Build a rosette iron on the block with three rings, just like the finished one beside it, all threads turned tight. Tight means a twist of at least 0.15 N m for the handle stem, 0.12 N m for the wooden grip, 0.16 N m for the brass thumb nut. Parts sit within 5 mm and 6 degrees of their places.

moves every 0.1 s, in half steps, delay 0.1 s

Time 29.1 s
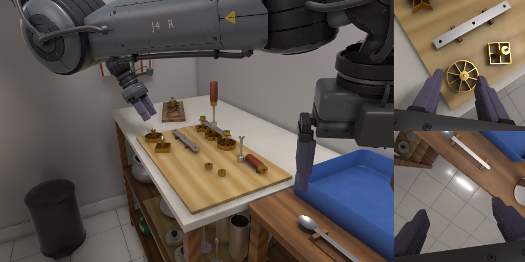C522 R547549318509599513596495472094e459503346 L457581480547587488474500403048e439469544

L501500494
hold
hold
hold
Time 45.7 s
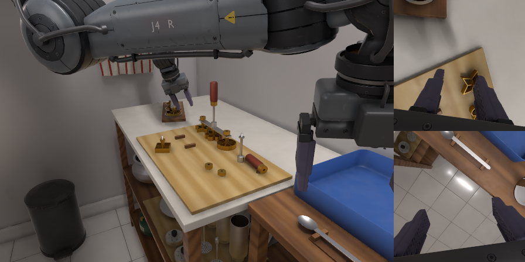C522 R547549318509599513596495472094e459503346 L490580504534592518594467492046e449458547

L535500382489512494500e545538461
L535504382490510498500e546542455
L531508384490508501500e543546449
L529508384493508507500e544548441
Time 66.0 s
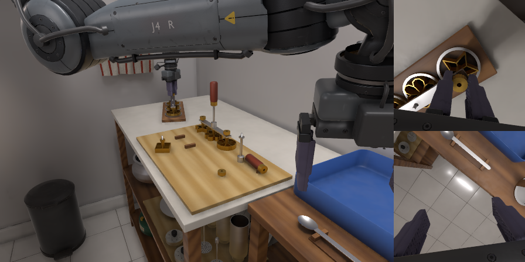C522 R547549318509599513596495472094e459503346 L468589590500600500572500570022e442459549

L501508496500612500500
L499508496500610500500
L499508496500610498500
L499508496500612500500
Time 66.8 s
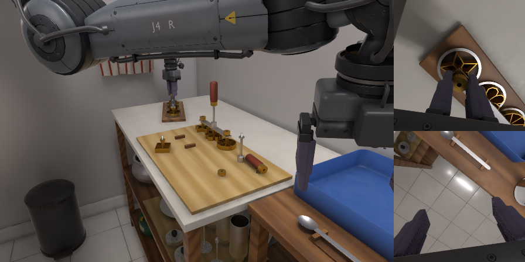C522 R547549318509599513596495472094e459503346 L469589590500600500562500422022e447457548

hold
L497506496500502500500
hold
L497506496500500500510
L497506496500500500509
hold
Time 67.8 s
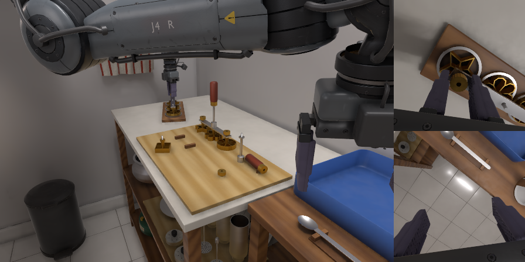C522 R547549318509599513596495472094e459503346 L468589590500600500547500412031e448457548

L500500500500436500500
L500500498500406500500
L500498500500398500500
L500496502500398500500
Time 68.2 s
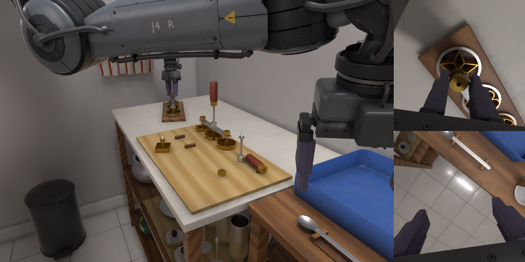C522 R547549318509599513596495472094e459503346 L469589589501600500590499455031e445458548

L498496502500398500500
L498498500498398500500
L500500498498396500500
L502500498500398500500
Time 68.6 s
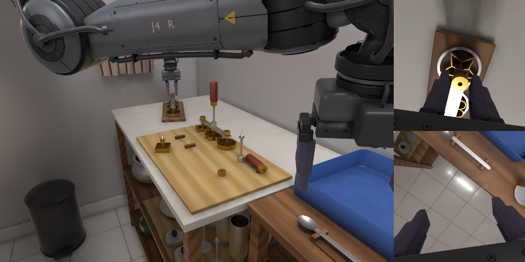C522 R547549318509599513596495472094e459503346 L468589590501600500594499533031e442459549

L500498500500398502500
L500498502500398500500
L500500500500398500500
L498502498498398500500
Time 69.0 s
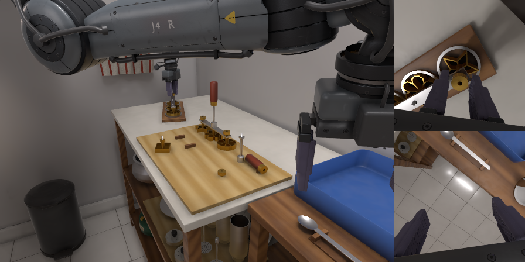C522 R547549318509599513596495472094e459503346 L469588590500600500544500590031e440460549

L500502500498398500500
L500500500500396500500
L500500500500396500500
L500500500500398500500
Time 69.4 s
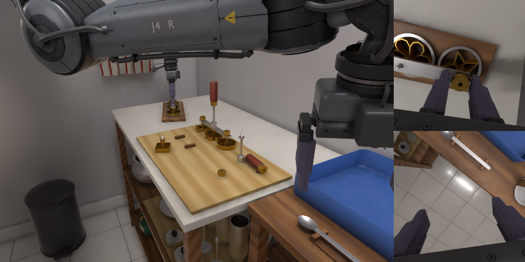C522 R547549318509599513596495472094e459503346 L469588590501600500476500597031e438463548

L502500500500398500500
L500500500498398500500e499508494
L500500500498398500500
L502500500500422500469
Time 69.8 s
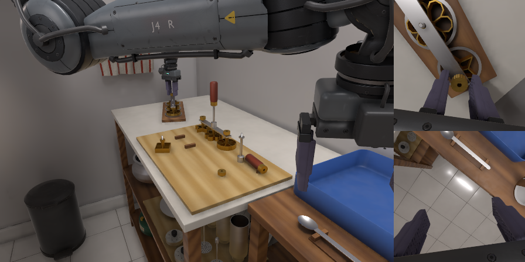C522 R547549318509599513596495472094e459503346 L469588590500600500409500542031e437466546

L500500498500464500500
L498500500500492500500
hold
hold
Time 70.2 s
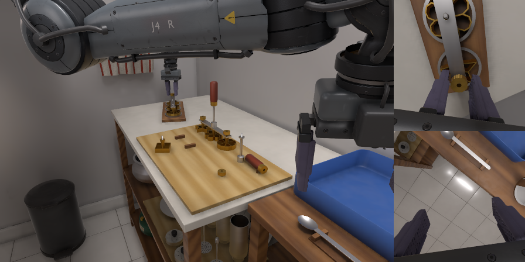C522 R547549318509599513596495472094e459503346 L468589590500600500404500527028e437466546

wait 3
L500502500
L500506500
L500508500500524500500
L500508500500570500500
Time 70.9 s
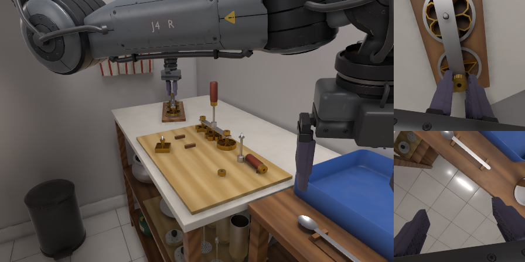C522 R547549318509599513596495472094e459503346 L468589590500600500404500527022e437466546

L500508500502600500500
L502508500502608500500
L502508500502610500500
L502508500502612500500
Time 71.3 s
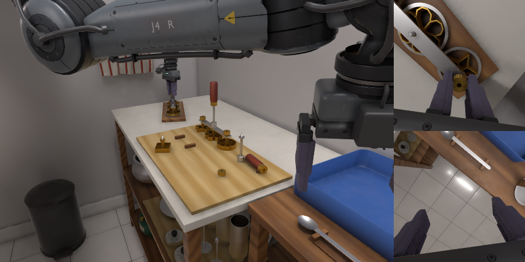C522 R547549318509599513596495472094e459503346 L468589590500600500449500586022e438464547

L502508498500610500500
L502508498500610500500
L502508498500610498500
L502508498500610498500
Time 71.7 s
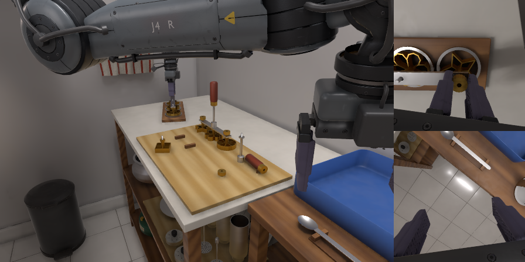C522 R547549318509599513596495472094e459503346 L468589590500600500519500598022e440462548

L501506496502610500500e517490504
L501506496502612500500
L501506496500612500500
L501506496500610500500
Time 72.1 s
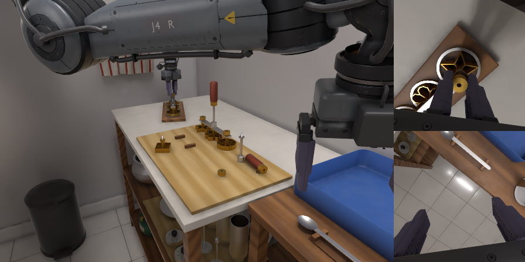C522 R547549318509599513596495472094e459503346 L469589590500600500591500542022e443459548

L501506494500610500500
L499506494500610500500
L499506494500610500500
L499506494500612500500
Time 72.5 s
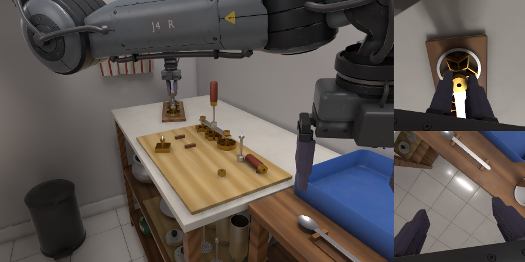C522 R547549318509599513596495472094e459503346 L469589590500600500592500462022e445458548

L497506494500610500500
L497506494500610500500
L497506496500586500500
L497506496500542500500
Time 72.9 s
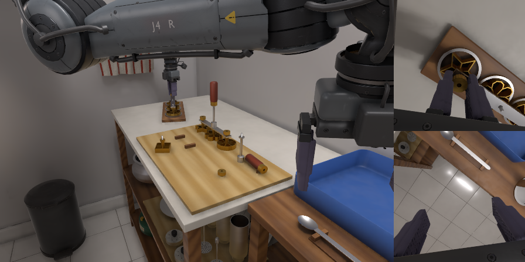C522 R547549318509599513596495472094e459503346 L469589590500600500536500407022e447457548

hold
hold
L495506497500502500510
L495506497500502500509
hold
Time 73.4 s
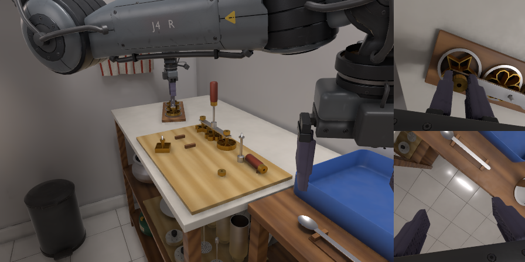C522 R547549318509599513596495472094e459503346 L469589590501600500526500403022e447456548

hold
hold
hold
L500500502500492500500
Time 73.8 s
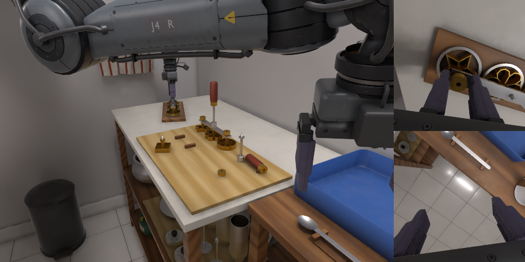C522 R547549318509599513596495472094e459503346 L468589590501600500526500403031e447457548

L500500500500456500500
L500500498498418500500
L500498500498402500500
L500498500500400500500
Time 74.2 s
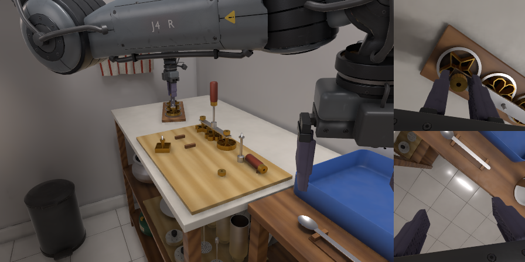C522 R547549318509599513596495472094e459503346 L469589590501600500563499423031e445458548

L500498500500400500500
L500498500500400500500
L500496500500398500500
L500498500500398500500
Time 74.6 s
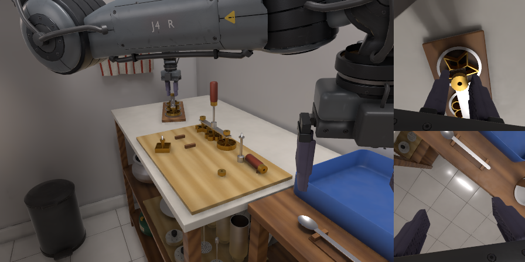C522 R547549318509599513596495472094e459503346 L469589590501600500598499479031e443458549

L500498500498400500500
L500500500498400500500
L500500500500400500500
L500500498500400500500
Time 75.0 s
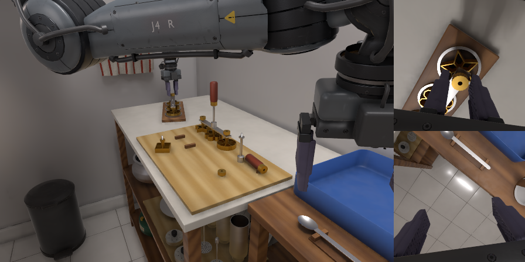C522 R547549318509599513596495472094e459503346 L469588590501600500579499562031e440460548

L500500500498400500500
L500500502498398500500
L500500500500398500500
L500500500500400502500
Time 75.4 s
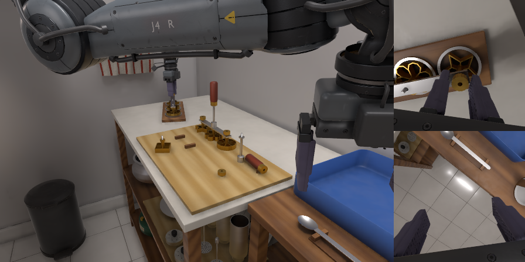C522 R547549318509599513596495472094e459503346 L469588590501600500522500598031e439462548

L500500500498400500500
L502500500500406500469
L498500500500442500500
hold
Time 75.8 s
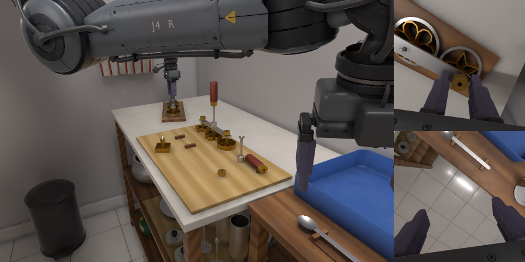C522 R547549318509599513596495472094e459503346 L468588590500600500444500583031e437465547

hold
L502500500
hold
L502502500500500500500
L502504500
L502508500500508500500
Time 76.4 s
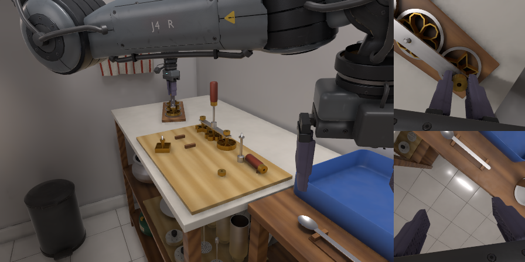C522 R547549318509599513596495472094e459503346 L468588590500600500442500581023e437465547

L502508500500546500500
L502508500502588500500
L502508498502606500500
L502508498500610500500
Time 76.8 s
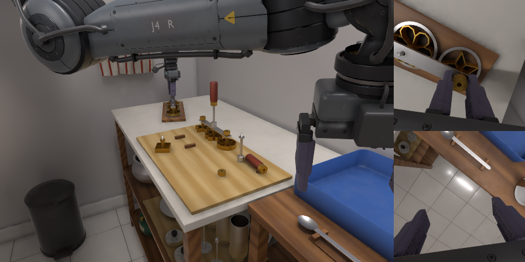C522 R547549318509599513596495472094e459503346 L468588590500600500472500596023e438464547

L502508498500612500500e514490502
L502508498500612498500e514488502
L501508496500610500500
L501508496502610500500
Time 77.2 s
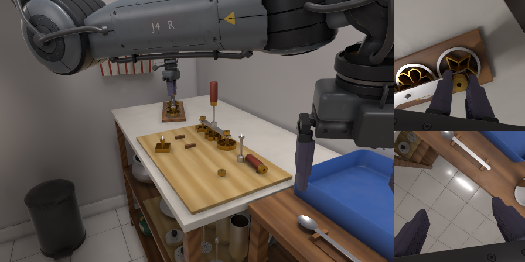C522 R547549318509599513596495472094e459503346 L468588590500600499561500579023e441461548

L501508496500610498500
L501508496500612500500
L499508494500612500500
L499508494500610500500
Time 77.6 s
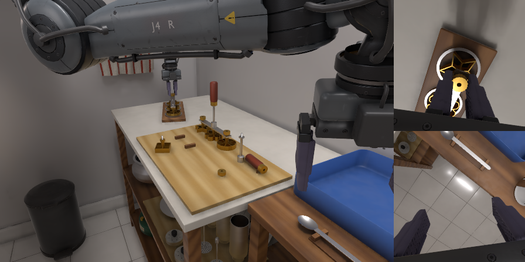C522 R547549318509599513596495472094e459503346 L469589590500600500600500507023e443459548

L499508494500610500500
L499508494500612500500
L497508494500612500500
L497508494500610500500
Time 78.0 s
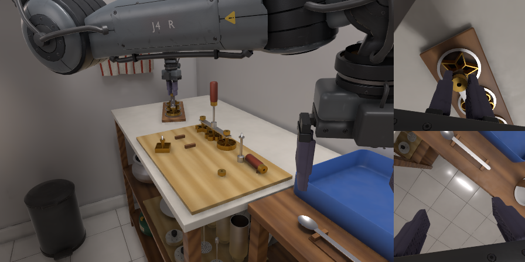C522 R547549318509599513596495472094e459503346 L469589590500600500579500439023e445458548

L497508494500610500500
L495508497500604500500
L495508497500564500500
L495508497500522500500
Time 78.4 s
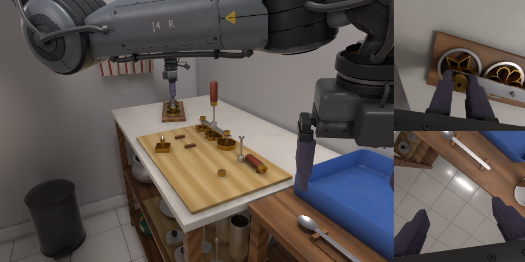C522 R547549318509599513596495472094e459503346 L469589590500600500510500401023e447457548

hold
L495508497500502500500
L495508497500502500510
L495508497500502500508
hold
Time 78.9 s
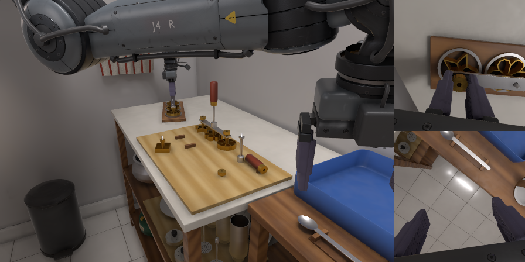C522 R547549318509599513596495472094e459503346 L469589590501600500501500400023e447456548

hold
L500502500500492500500
L500498502500456500500
L498498502500420500500
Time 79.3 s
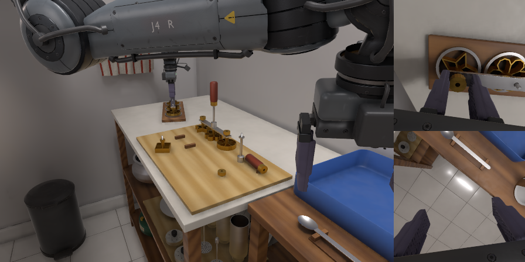C522 R547549318509599513596495472094e459503346 L469590590501600500507500400031e447457548

L500498500500404500500
L500498500500400500500
L500496500498400500500
L498496500498400500500
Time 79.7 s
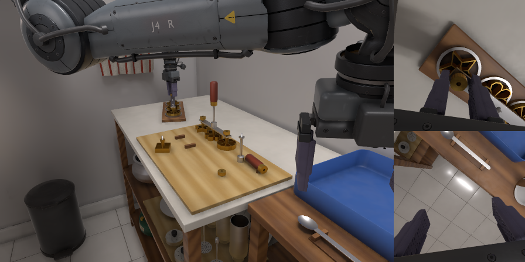C522 R547549318509599513596495472094e459503346 L469589590501600500572499431031e444458549

L500498500500400502500
L500500500500400502500
L502500500500402500500
L500498500500402500500
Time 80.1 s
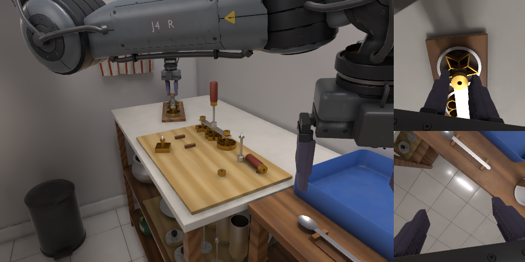C522 R547549318509599513596495472094e459503346 L469589590500600500600500491031e442459549

L500500500500400500500
L500500500500400500500
L500500500498400500500
L500500500498400500500
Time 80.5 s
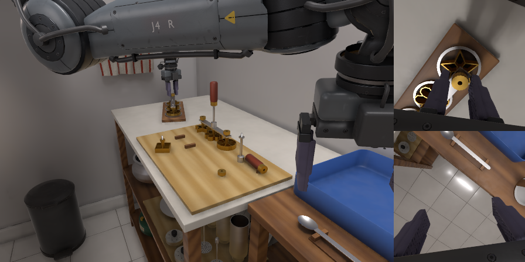C522 R547549318509599513596495472094e459503346 L469588590500600500578500563031e440461548

L500500500500402500500e496504499
L500500500500400500500
L500500500500400500500
L500502498500408500469
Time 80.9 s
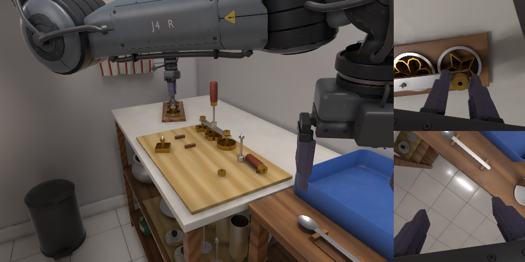C522 R547549318509599513596495472094e459503346 L469588590501600500512500599031e439463548

L500500498500444500500
L500500500500480500500
hold
hold
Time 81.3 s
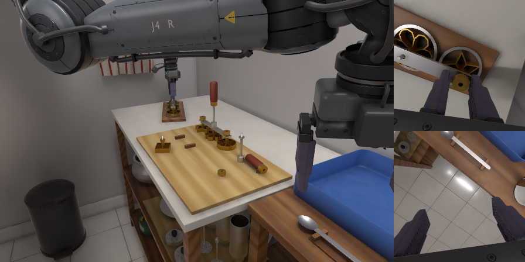C522 R547549318509599513596495472094e459503346 L469589590500600500468500595027e437464547

L500500500
hold
L500504500
L500506500500508500500
L500508500500548500500
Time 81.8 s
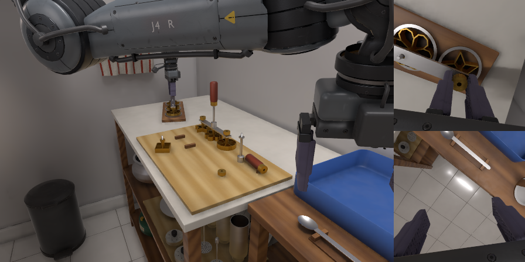C522 R547549318509599513596495472094e459503346 L469589590500600500468500595022e437464547

L500508500500588500500
L500508500502606500500
L500508500502610500500
L500508500502610500500
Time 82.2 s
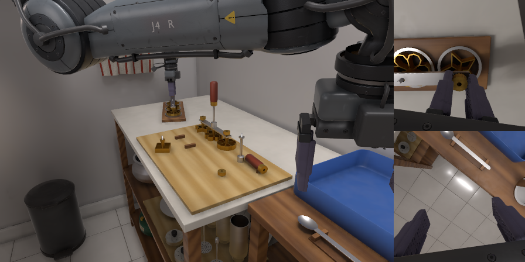C522 R547549318509599513596495472094e459503346 L469589590500600500523500597022e439463547

L500508498502610500500
L500508498502612500500
L500508498500612500500
L500508498500610500500
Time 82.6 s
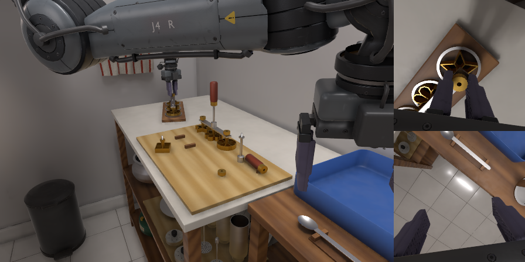C522 R547549318509599513596495472094e459503346 L469589590501600500587500549022e441461548

L498506498502610500500
L498506498502610500500e516492502
L498506498500610500500
L498506498500610500500
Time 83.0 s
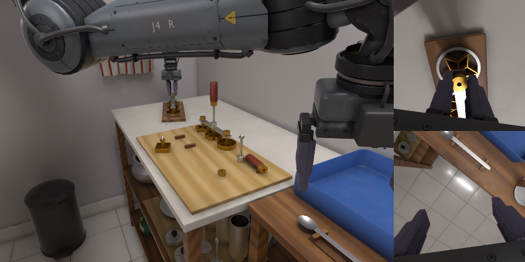C522 R547549318509599513596495472094e459503346 L469589590501600500595499468022e443459548

L498506498500610500500
L498506498502612500500
L496506499502612500500
L496506499500610500500
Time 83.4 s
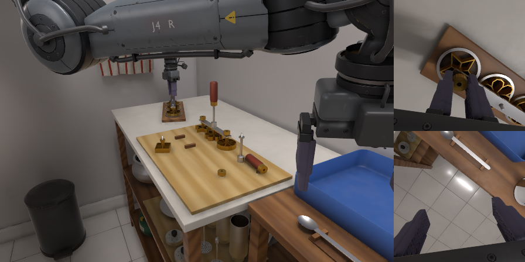C522 R547549318509599513596495472094e459503346 L469589590501600500540500408022e446457548

L496506499500602500500e506504497
L496506499500564500500
L496506501500524500500
hold
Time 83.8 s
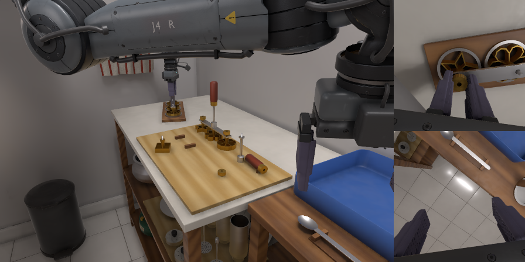C522 R547549318509599513596495472094e459503346 L469589590501600499472500404022e447456548

hold
L496506501502500502510
L496506501502500502509
hold
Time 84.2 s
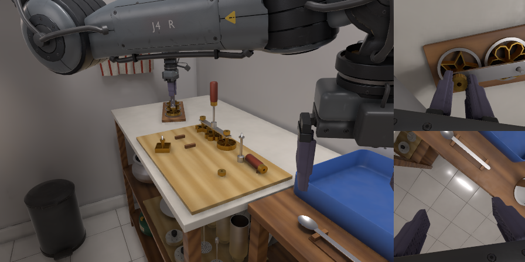C522 R547549318509599513596495472094e459503346 L469589590501600500471500404022e447456548

hold
L498506498
hold
L502500500500494500500
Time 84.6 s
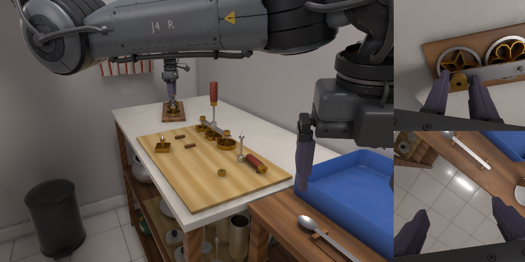C522 R547549318509599513596495472094e459503346 L468590590500600500471500404031e447457548

L500500500500454500500
L500500500500414500500
L498498500500396500500
L500496500500392500500
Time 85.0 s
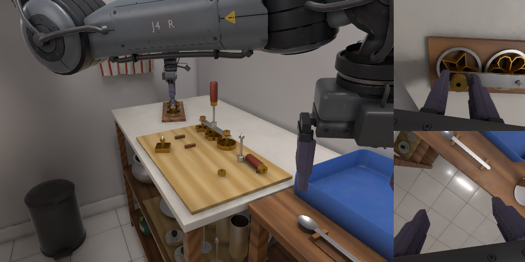C522 R547549318509599513596495472094e459503346 L469590590500600500505500400031e446458548

L500496500498392500500
L500498500500394500500
L498498500500394500500
L500498500500392500500
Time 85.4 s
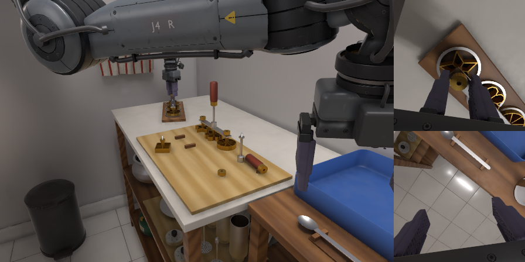C522 R547549318509599513596495472094e459503346 L469589590500600500577500436031e443459549

L500498502500392500500
L500500500500394500500
L500500498500394500500
L502500498500394500500
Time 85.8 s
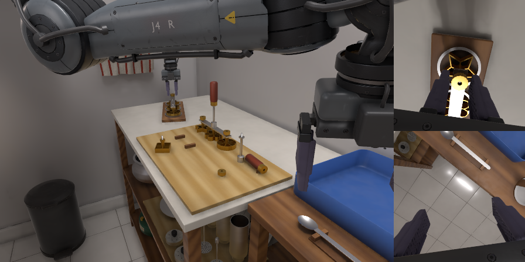C522 R547549318509599513596495472094e459503346 L468588590500600500599500513031e440460549

L500500500500394500500
L500500500498392500500
L498500502498392500500
L500502500500400500469
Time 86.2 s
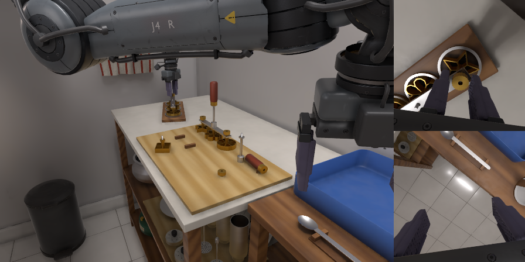C522 R547549318509599513596495472094e459503346 L469588590500600500558500582031e438463548

L500502498500438500500
L500500500500480500500
L500498502
hold
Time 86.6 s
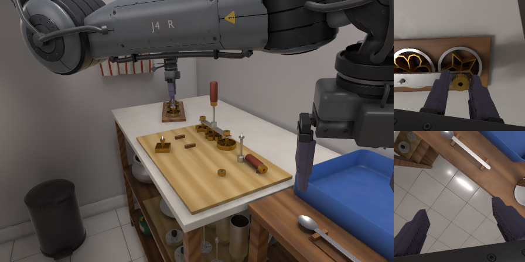C522 R547549318509599513596495472094e459503346 L469589590500600500513500599030e437464547

hold
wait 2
L500504500
L500508500500508500500
L500508500500544500500
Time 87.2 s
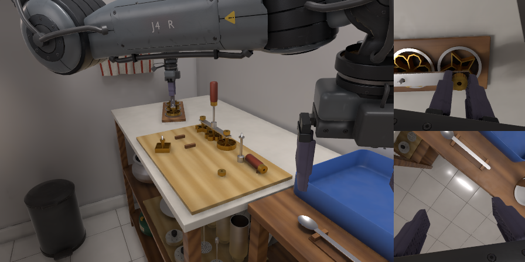C522 R547549318509599513596495472094e459503346 L469588590500600500513500599023e437464547

L500508500500582500500
L500508500502602500500
L500508500502606500500
L500508498500604500500
